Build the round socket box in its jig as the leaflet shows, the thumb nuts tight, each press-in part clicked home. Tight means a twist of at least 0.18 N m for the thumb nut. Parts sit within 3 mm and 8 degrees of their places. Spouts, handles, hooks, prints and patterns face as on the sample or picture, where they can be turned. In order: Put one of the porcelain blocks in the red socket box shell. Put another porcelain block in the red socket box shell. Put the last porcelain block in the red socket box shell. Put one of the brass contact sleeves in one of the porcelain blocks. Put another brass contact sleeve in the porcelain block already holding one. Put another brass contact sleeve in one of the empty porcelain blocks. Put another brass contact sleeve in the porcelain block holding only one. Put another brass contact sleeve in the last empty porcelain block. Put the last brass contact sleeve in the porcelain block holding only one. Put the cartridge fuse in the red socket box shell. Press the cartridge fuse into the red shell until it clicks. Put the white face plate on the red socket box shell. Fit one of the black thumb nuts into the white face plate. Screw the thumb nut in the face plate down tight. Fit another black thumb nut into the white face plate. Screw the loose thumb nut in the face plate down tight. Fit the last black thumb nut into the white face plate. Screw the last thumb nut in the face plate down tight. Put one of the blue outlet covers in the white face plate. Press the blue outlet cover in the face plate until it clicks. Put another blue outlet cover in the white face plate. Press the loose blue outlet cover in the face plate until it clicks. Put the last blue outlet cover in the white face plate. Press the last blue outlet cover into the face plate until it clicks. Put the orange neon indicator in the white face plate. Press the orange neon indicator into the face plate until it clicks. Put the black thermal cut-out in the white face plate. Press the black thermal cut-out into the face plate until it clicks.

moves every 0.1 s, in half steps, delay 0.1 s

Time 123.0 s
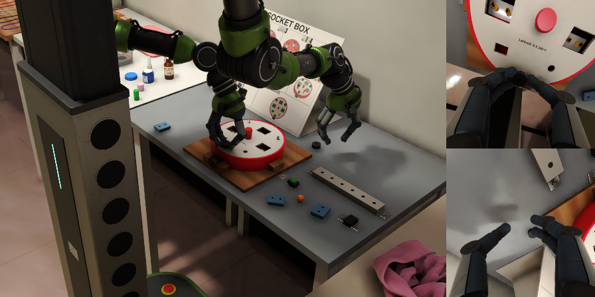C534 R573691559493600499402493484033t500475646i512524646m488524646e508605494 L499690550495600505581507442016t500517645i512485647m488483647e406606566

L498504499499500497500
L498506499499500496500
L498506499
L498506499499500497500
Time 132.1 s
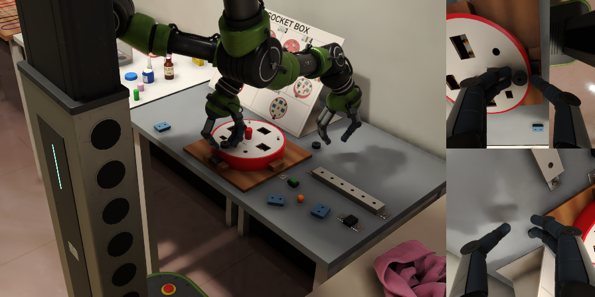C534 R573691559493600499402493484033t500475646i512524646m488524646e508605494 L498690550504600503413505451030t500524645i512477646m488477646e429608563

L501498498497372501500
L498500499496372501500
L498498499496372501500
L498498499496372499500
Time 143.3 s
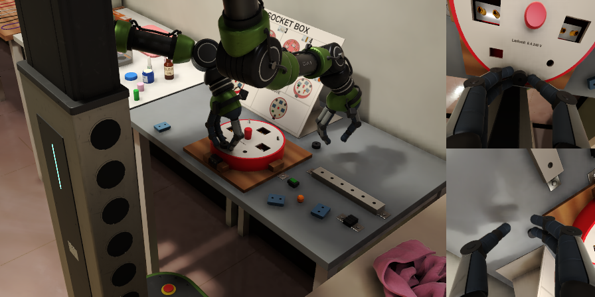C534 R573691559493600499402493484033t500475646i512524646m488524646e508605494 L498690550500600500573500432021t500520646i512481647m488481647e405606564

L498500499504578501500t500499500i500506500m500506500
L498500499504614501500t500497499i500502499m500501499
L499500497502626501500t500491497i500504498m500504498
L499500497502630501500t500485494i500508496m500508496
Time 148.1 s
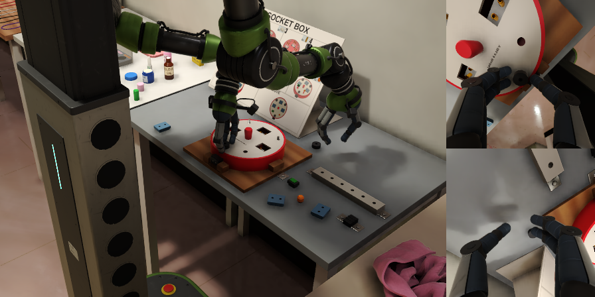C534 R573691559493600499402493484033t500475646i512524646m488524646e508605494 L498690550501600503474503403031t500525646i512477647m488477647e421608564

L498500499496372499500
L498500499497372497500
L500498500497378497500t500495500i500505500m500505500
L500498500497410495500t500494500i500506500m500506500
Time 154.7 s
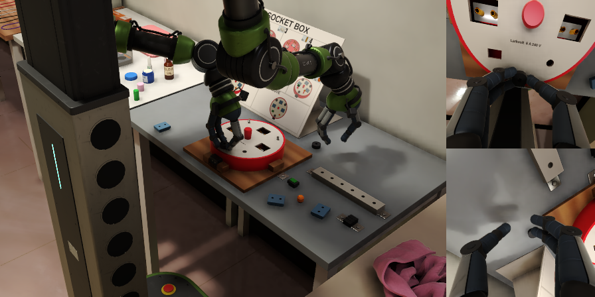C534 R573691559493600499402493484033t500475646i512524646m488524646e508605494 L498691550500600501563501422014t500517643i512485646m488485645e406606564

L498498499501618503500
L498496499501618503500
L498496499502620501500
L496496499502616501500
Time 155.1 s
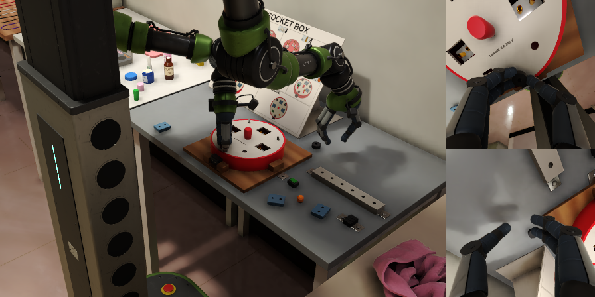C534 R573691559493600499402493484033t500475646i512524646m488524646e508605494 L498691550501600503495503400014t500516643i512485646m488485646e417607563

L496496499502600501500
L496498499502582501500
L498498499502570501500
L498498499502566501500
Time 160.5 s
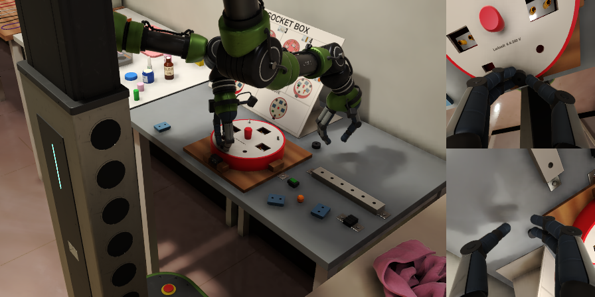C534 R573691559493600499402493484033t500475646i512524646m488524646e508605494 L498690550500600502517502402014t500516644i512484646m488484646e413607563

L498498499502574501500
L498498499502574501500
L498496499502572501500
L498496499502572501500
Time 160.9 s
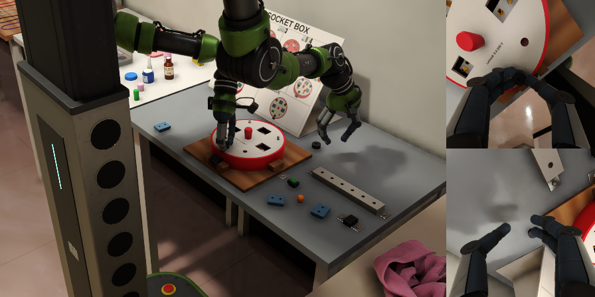C534 R573691559493600499402493484033t500475646i512524646m488524646e508605494 L498690550501600503471504404014t500516644i512484646m488485646e420608564

L498498499502574501500
L499498497502574501500
L498498499500574500500
L498496499500572500500
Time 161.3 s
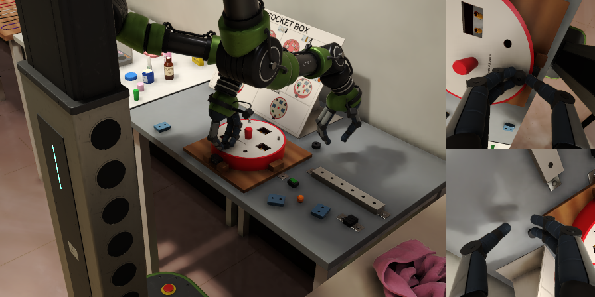C534 R573691559493600499402493484033t500475646i512524646m488524646e508605494 L498690550503600503431504427014t500516644i512484646m488484646e426608564

L498496499501568498500
L498496499503548499500
hold
hold
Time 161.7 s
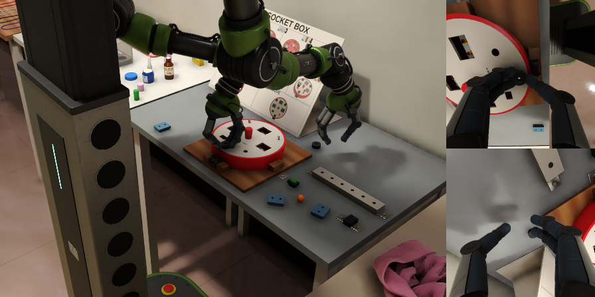C534 R573691559493600499402493484033t500475646i512524646m488524646e508605494 L498690550505600502408505461014t500515644i512484646m488484646e429608563

hold
L499498497500500500500t500479490i500519492m500518492
Lt500493497i500507498m500506498
Lt500501500i500499500m500499500
Lt500502500i500498500m500498500
Lt500503500i500497500m500497500
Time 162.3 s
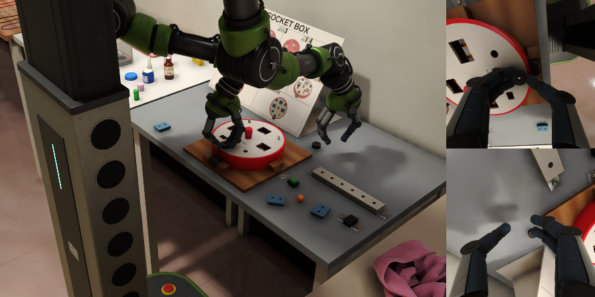C534 R573691559493600499402493484033t500475646i512524646m488524646e508605494 L498690550505600502407505464017t500517644i512483647m488483646e430608563

Lt500503500i500496500m500497500
L498500499t500505500i500495500m500496500
hold
Lt500503501
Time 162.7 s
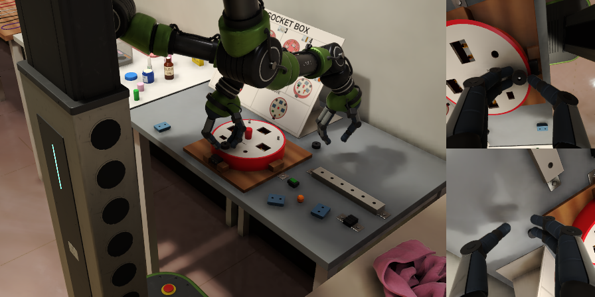C534 R573691559493600499402493484033t500475646i512524646m488524646e508605494 L498690550505600502407505464024t500521645i512479647m488479647e430608563

hold
L498500499500492500500m500499500
L498500499500454500500
L499500497497412501500
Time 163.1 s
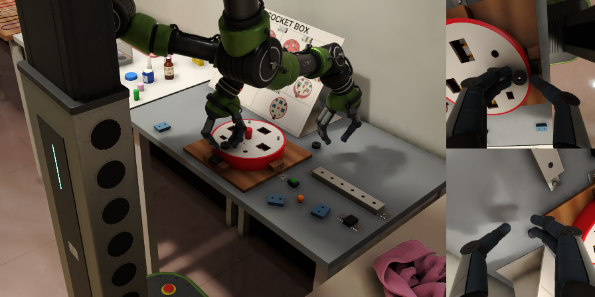C534 R573691559493600499402493484033t500475646i512524646m488524646e508605494 L498690550505600502408505461030t500524646i512477647m488477647e430608563

L499498497497384501500
L501498498497374501500
L498498499497372501500
L500498500496372501500
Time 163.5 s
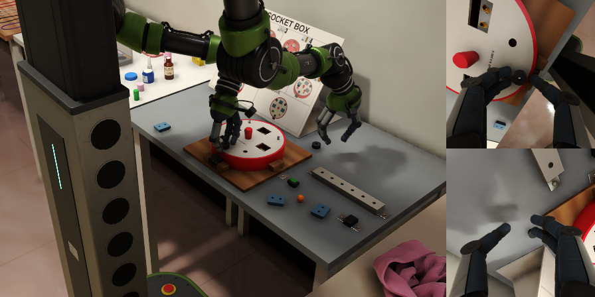C534 R573691559493600499402493484033t500475646i512524646m488524646e508605494 L498690550501600504456504410030t500524646i512477647m488477647e424608564

L500498500496372499500
L500500500496372499500
L498500499497372497500
L498500499497378497500t500496500i500505500m500504500
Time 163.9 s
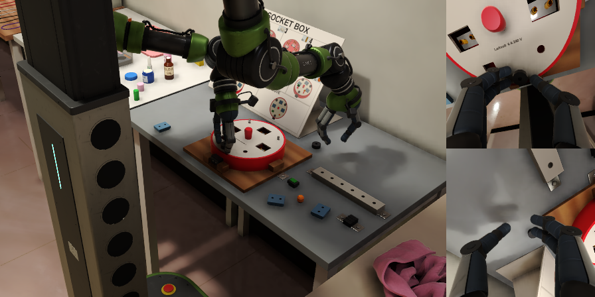C534 R573691559493600499402493484033t500475646i512524646m488524646e508605494 L498690550498600501534502406030t500524646i512477647m488477647e413607563

L498498499499408496500t500495500i500506500m500505500
L501498498499446496500t500495500i500506500m500505500
L499500497501476498500t500495500i500506500m500505500
Lt500500499i500506500m500505500
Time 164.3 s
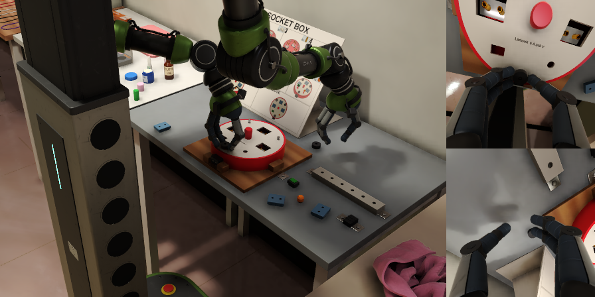C534 R573691559493600499402493484033t500475646i512524646m488524646e508605494 L498690550500600500577500436021t500520646i512482647m488481647e404605565

Lt500501500i500501500m500505500
Lt500499500i500502499m500501500
Lt500486495i500510496m500508497
Lt500476489i500519492m500515493
Lt500477489m500516493
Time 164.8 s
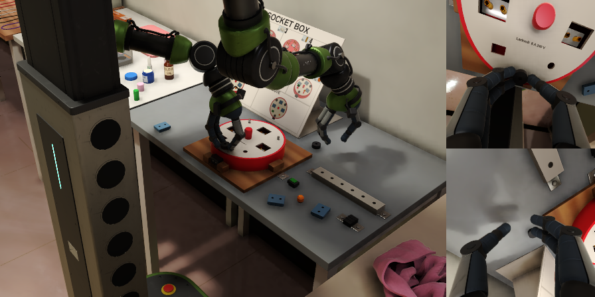C534 R573691559493600499402493484033t500475646i512524646m488524646e508605494 L498690550500600500578500437017t500519646i512484647m488485647e404605565

Li500519492
Lt500479491
L498498499500514500500
L498498499500538500500
L498498499500560500500
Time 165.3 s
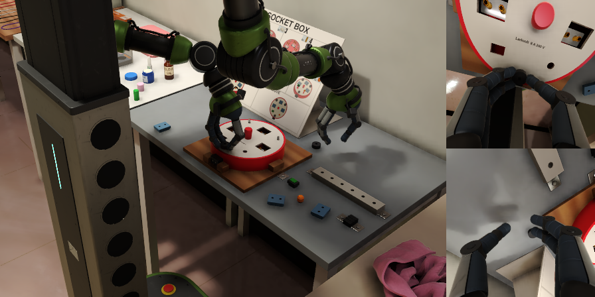C534 R573691559493600499402493484033t500475646i512524646m488524646e508605494 L498690550500600500577501436015t500517644i512484647m488485646e404605565

L501498498500572500500
L501498498502574501500
L499498497502574501500t500477489i500521491m500518492
L498498499502574501500t500474487i500524489m500520491
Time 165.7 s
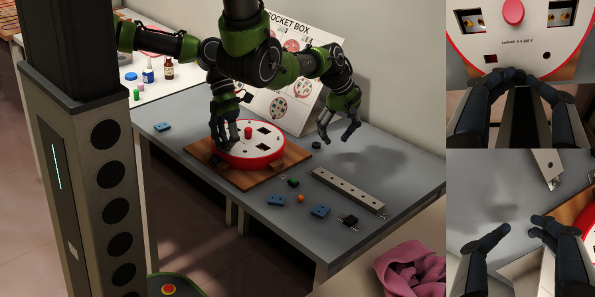C534 R573691559493600499402493484033t500475646i512524646m488524646e508605494 L498690550500600501545501411014t500517644i512484647m488485646e409606563

L498498499500574500500t500475488i500523490
L498498499500574500500t500479490i500520491m500516493
L499498497502574501500t500480491i500520492
L499498497502572501500t500477489i500522490m500517492
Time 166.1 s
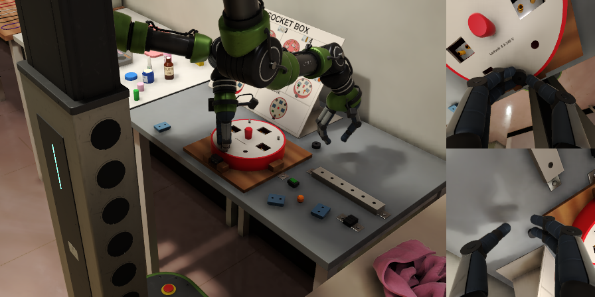C534 R573691559493600499402493484033t500475646i512524646m488524646e508605494 L498690550501600502500502400014t500516644i512484647m488486646e416607563

L498498499502572501500t500478490i500521491m500517493
L498498499502574501500t500477489m500518492
L498496499502574501500t500475487i500524489m500520491
L499496497502574501500t500475488i500523490m500519492
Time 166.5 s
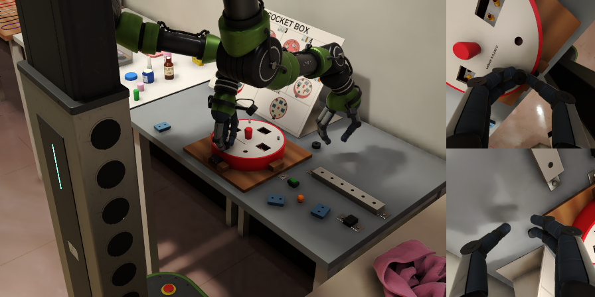C534 R573691559493600499402493484033t500475646i512524646m488524646e508605494 L498690550502600503455503411014t500516644i512484647m488486646e422608564

L498498499503574499500t500475487i500524489m500520491
L498498499503574499500t500473485i500526487m500522489
L498498499501572498500
L499498497500558500500t500473486
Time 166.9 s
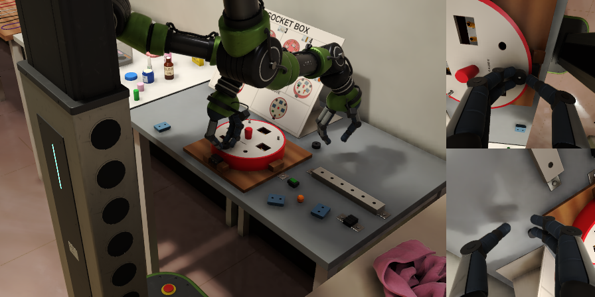C534 R573691559493600499402493484033t500475646i512524646m488524646e508605494 L498690550504600503420505441014t500516644i512484647m488486646e427608564

L499496497500534500500
hold
hold
hold
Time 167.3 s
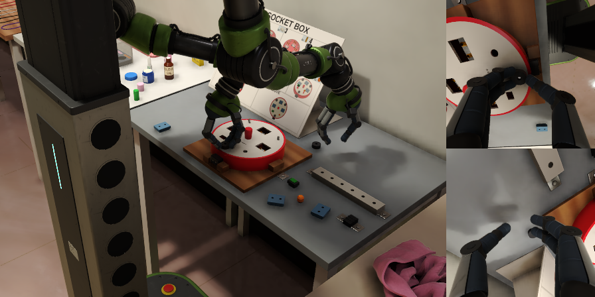C534 R573692559493600499402493484033t500475646i512524646m488524646e508605494 L498690550504600501407505464014t500516644i512484647m488486646e429608563

Lt500479490i500521491m500517492
L499498497501492498500t500493498i500507498m500506498
L501498496500458500500t500501500i500499500m500499500
L501500496500416500500t500502500i500498500m500498500
L501500496499388502500t500503500i500497500m500498500
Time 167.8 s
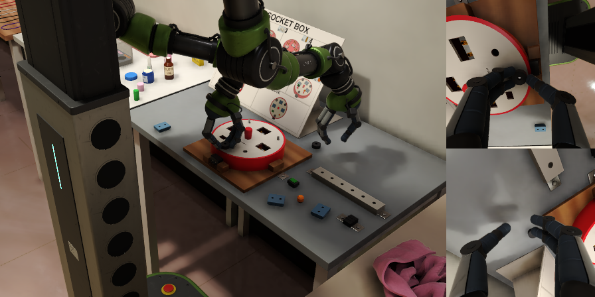C534 R573691559493600499402493484033t500475646i512524646m488524646e508605494 L498690550504600502410505457016t500517645i512483647m488484646e429608563

L501498498497380501500t500503500i500496500m500497500
L500498500496378501500t500505500i500495500m500495500
L500498500496378501500
L498500499496378499500t500502501
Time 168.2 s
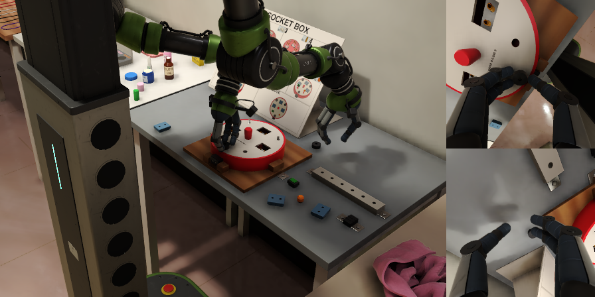C534 R573691559493600499402493484033t500475646i512524646m488524646e508605494 L498690550501600503461504408024t500522645i512479647m488481647e422608564

L496500499498378499500
L496500499498378499500m500499500
L498498499497384497500t500497500i500505499m500504500
L498500499497414495500t500495500i500506500m500505500
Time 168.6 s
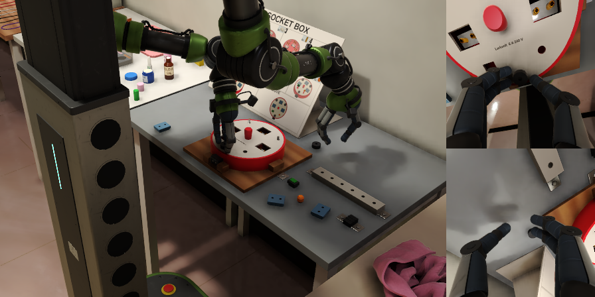C534 R573691559493600499402493484033t500475646i512524646m488524646e508605494 L498690550499600502536502407029t500524646i512477647m488477647e411607563

L498500499499448496500t500495500m500505500
L501500498499478497500t500495500i500505500m500505500
L501500498500492500500t500501500i500506500m500505500
Lt500501500i500501500m500505500
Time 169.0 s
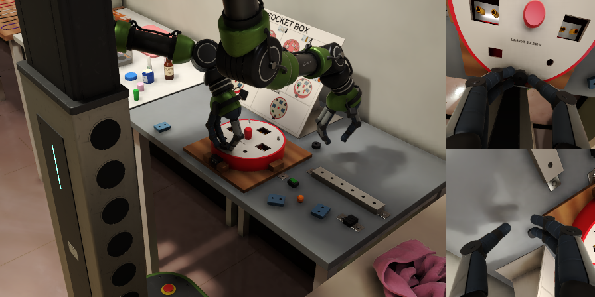C534 R573691559493600499402493484033t500475646i512524646m488524646e508605494 L498690550500600500570500429020t500519646i512482647m488482647e405605564

L498500499t500493497i500506497m500505498
Lt500480492i500514494m500513494
Lt500471486i500522490m500521490
Lt500476488i500518492m500517492
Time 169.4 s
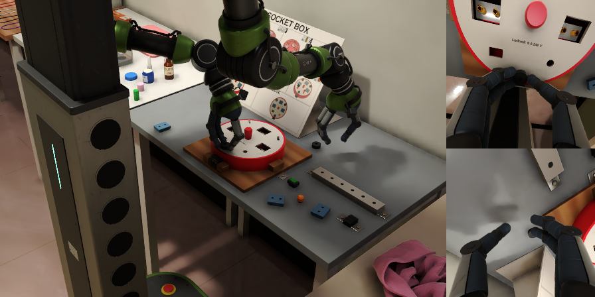C534 R573691559493600499402493484033t500475646i512524646m488524646e508605494 L498690550500600500571500430016t500518645i512484646m488485646e405605564

L499498497500504500500t500479491i500517493m500516493
L498498499500524500500t500480491
L498498499502548501500
L498498499502564501500
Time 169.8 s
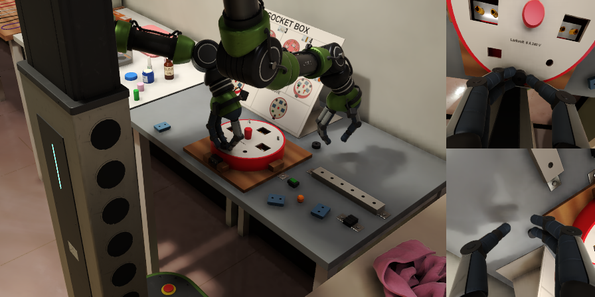C534 R573691559493600499402493484033t500475646i512524646m488524646e508605494 L498690550499600500568501426015t500517644i512484646m488485646e405606564

L499498497502570501500t500479490i500519492m500516493
L499498497500570500500t500479491i500518493
L499498497500570500500t500480491m500515494
L499498497502570501500
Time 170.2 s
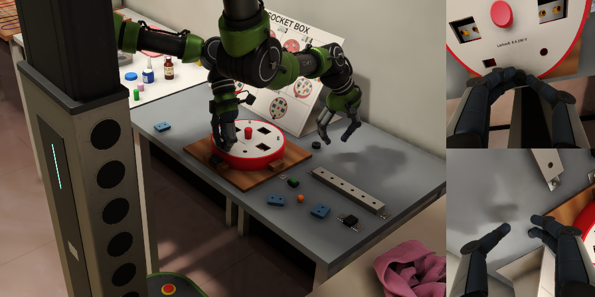C534 R573691559493600499402493484033t500475646i512524646m488524646e508605494 L498690550500600502532502405014t500517644i512484646m488486646e411607563

L498498499502570501500
L498498499502570501500
L498498499502570501500t500477489i500520491m500518492
L499498497502570501500t500475487i500523490m500520491
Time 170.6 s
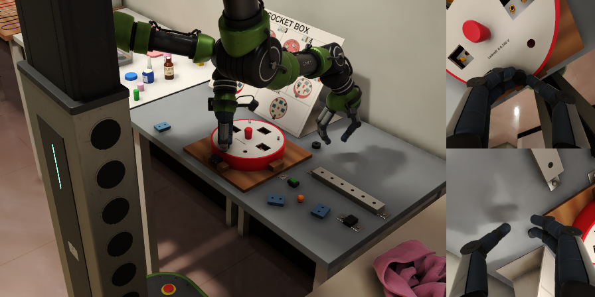C534 R573691559493600499402493484033t500475646i512524646m488524646e508605494 L498690550501600503489503401015t500517644i512484646m488486646e417608563

L499496497502570501500t500472485i500525488m500522490
L499496497502570501500
L499496497502568501500t500473486
L499498497500554500500
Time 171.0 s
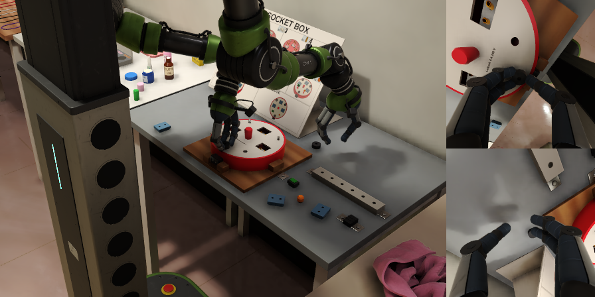C534 R573691559493600499402493484033t500475646i512524646m488524646e508605494 L498690550502600503447504415014t500516644i512484646m488486646e423608564

L499498497500488500500
L501498498
hold
hold
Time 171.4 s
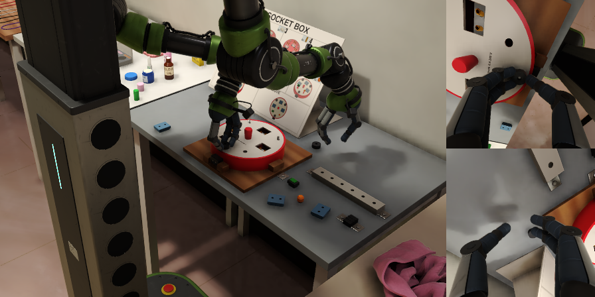C534 R573691559493600499402493484033t500475646i512524646m488524646e508605494 L498690550502600503441504419014t500516644i512484646m488486646e424608564

hold
L500498500500536500500
L498498499500564500500
L499498497500558500500
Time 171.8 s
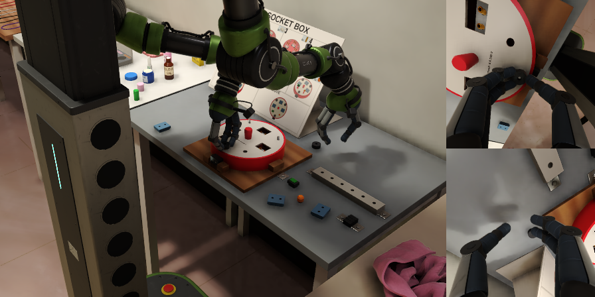C534 R573691559493600499402493484033t500475646i512524646m488524646e508605494 L498690550502600503438504421013t500516644i512484646m488486646e425608564

L499498497500532500500
hold
hold
hold
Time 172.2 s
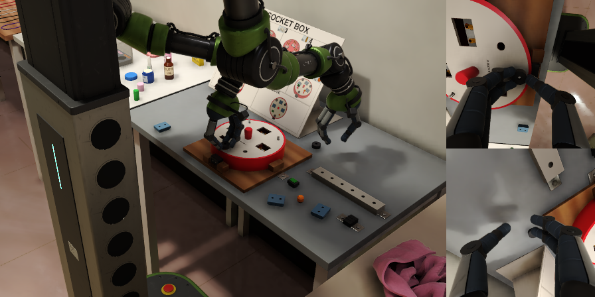C534 R573691559493600499402493484033t500475646i512524646m488524646e508605494 L498690550503600502421504439013t500516644i512484646m488487646e427608564

R488494511 Lt500479490i500520491m500515493
R477490524 Lt500493497i500507498m500505498
R465500543 L501496496t500501500i500499500m500499500
R456518551 L501490496t500502500i500498500m500498500
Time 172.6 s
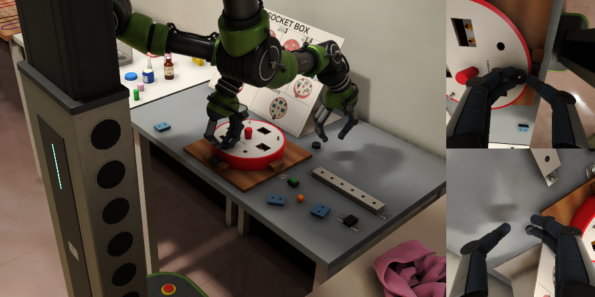C534 R571691562493600499402493484033t500475646i512524646m488524646e508605495 L498690550503600503421504439015t500517644i512482647m488486646e428608564

R459534550 L501480496t500503500i500498500m500497500
R467540538 L499472502501498498500t500504500i500497500m500497500
R481530521 L495470534503488497500t500505501i500496500m500494500
R491518508 L492474569506474496500i500496500m500494500
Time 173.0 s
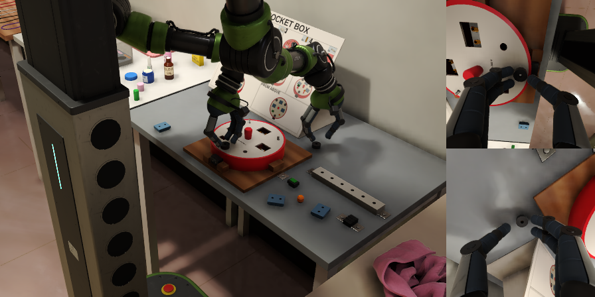C534 R564697570493600498402493484033t500475646i512524646m488524646e509604501 L498687550504600503421505439022t500521644i512479647m488482646e427608564

R497506501 L491482598506464494500t500504501m500495500
R498502499 L491490613506462494500m500497500
L491498619506462494500
L490500621508462494500
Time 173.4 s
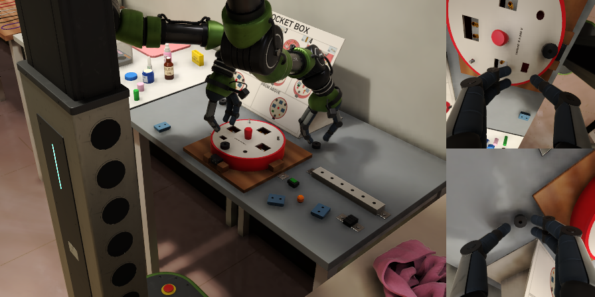C534 R564698571493600499402493484033t500475646i512524646m488524646e510603503 L497684568506600507436509424031t500525645i512476647m488477646e422608563

L490502621508462496500
L493504620507462498500
L493506620504460499500
L493506620504460499500
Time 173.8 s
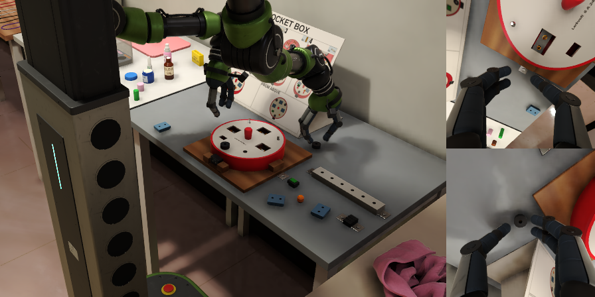C534 R564698571493600499402493484033t500475646i512524646m488524646e510603503 L496684590506599511456513411032t500525645i512476647m488476646e423608563

L492506622502462501500
L492508622500462500500
L492510622499462502500
L493510620497462501500
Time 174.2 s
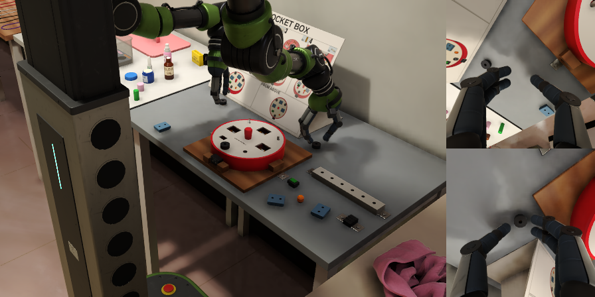C534 R564698571493600499402493484033t500475646i512524646m488524646e510603503 L495686613503599512479513403032t500525645i512476647m488476646e431608568

L493512618496462501500
L493514613496462501500
L492518596494462500500
L494520576494464500500
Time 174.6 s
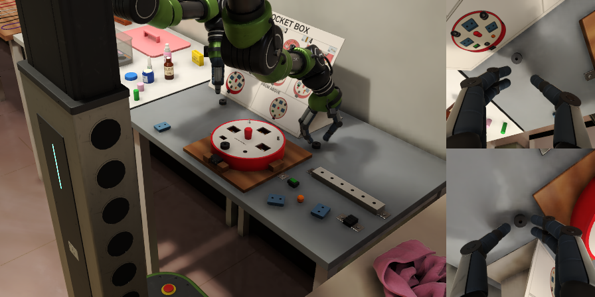C534 R564698571493600499402493484033t500475646i512524646m488524646e510603503 L494689634500600509502509400032t500525645i512476647m488476646e440605581

L497514543496474499500
hold
L497500501
hold
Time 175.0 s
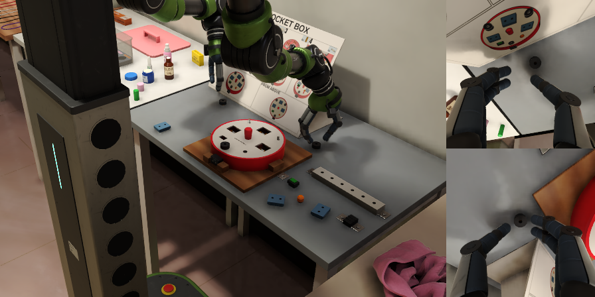C534 R564698571493600499402493484033t500475646i512524646m488524646e510603502 L493692642499600506517506402032t500525645i512476647m488476646e444602590

hold
hold
hold
L501498498
L501498496
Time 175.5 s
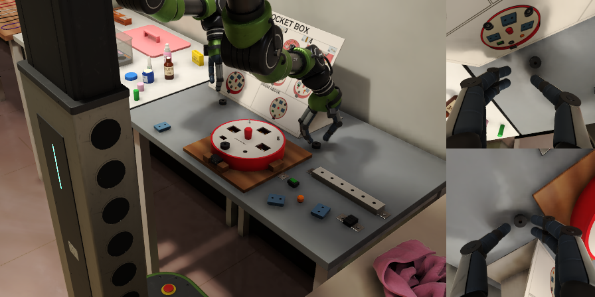C534 R564698571493600499402493484033t500475646i512524646m488524646e510603503 L493692642499600507517507402032t500525645i512476647m488476646e444602590

hold
hold
hold
R499508497
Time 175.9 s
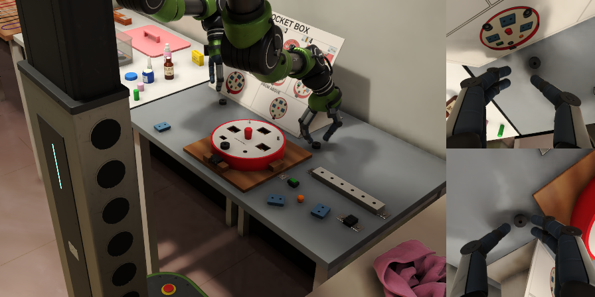C534 R564698571493600499402493484033t500475646i512524646m488524646e510603502 L493692642499600507517507402032t500525645i512476647m488476646e444602589

R497516495
R497524495
R499524496t500504500i500496500m500496500
R501518498t500505500i500495500m500495500
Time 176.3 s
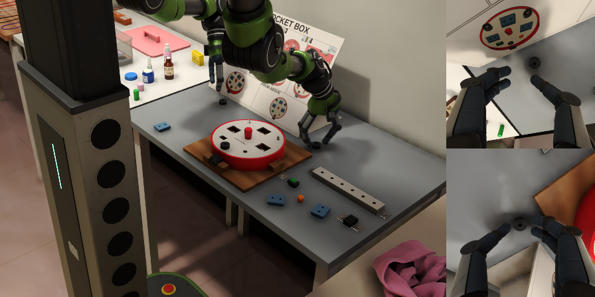C534 R564702571493600499402493484033t500475646i512524646m488524646e511603503 L493692642499600507517507402032t500525645i512476647m488476646e444602590

R500510500t500505500
Rt500505500i500495500m500495500
Rt500505500i500495500m500495500
Rt500505500i500495500m500495500
